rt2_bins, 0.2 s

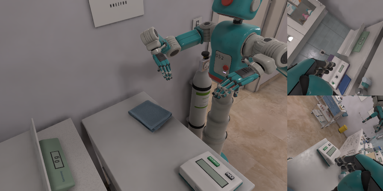R 399 -48 1151, 0 0 -100, -2 100 0, 63, tips 10 -8 81, 14 69 82, 3 70 83, -8 70 80, -19 69 68. L 411 250 1226, 33 -11 -94, -90 27 -35, 63, tips 10 8 81, 14 -69 82, 3 -70 83, -8 -70 80, -19 -69 68. Camera 821 489 1573, -39 -68 -62, -83 55 -8

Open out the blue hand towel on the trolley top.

0 128 128 116 128 128 128 0 128 128 128 128 128 128 128 128 128 128 128 128 128 128 128 128 128 116 128 128 128 0 128 128 128 128 128 128 128 128 128 128 128 128 128 128 128
